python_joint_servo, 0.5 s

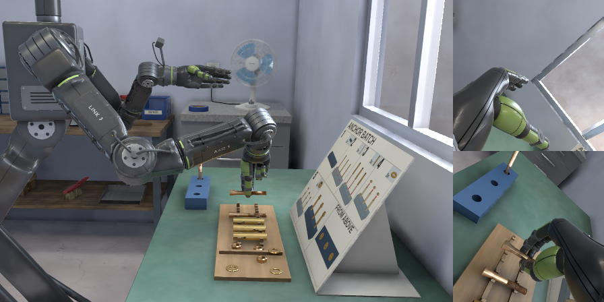R joints 36 28 -14 76 67 -92 -64, 518 -237 72, -1 1 -100, 25 97 1, 6, tips 15 36 124, 23 57 125, 6 57 125, -10 43 56, -22 42 51. L joints 33 29 -44 135 -18 -75 135, 505 74 355, 73 -67 -10, -68 -73 -5, 96, tips 15 12 123, 21 -106 124, 4 -106 125, -13 -107 122, -28 -104 102. Torso joints 439. Base. Camera 186 -1312 441, 24 94 -23, 97 -24 2
right.servo_j([0.625, 0.480, -0.241, 1.327, 1.168, -1.610, -1.109])
right.gripper.move(0.006)
right.move_thumb(0.015, 0.036, 0.124)
right.move_index(0.023, 0.057, 0.125)
right.move_middle(0.006, 0.057, 0.125)
right.move_ring(-0.010, 0.043, 0.056)
right.move_little(-0.022, 0.042, 0.051)
left.servo_j([0.585, 0.500, -0.772, 2.357, -0.312, -1.309, 2.353])
left.gripper.move(0.096)
left.move_thumb(0.015, 0.012, 0.123)
left.move_index(0.021, -0.106, 0.124)
left.move_middle(0.004, -0.106, 0.125)
left.move_ring(-0.013, -0.107, 0.122)
left.move_little(-0.028, -0.104, 0.102)
torso.move(0.439)
base.move(0.000, 0.000, 0.000)

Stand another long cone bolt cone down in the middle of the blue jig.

right.servo_j([0.548, 0.494, -0.227, 1.472, 1.140, -1.550, -1.104])
right.gripper.move(0.000)
right.move_thumb(0.017, 0.056, 0.116)
right.move_index(0.021, 0.047, 0.121)
right.move_middle(0.005, 0.046, 0.120)
right.move_ring(-0.010, 0.042, 0.056)
right.move_little(-0.022, 0.041, 0.051)
left.servo_j([0.585, 0.500, -0.772, 2.358, -0.312, -1.311, 2.353])
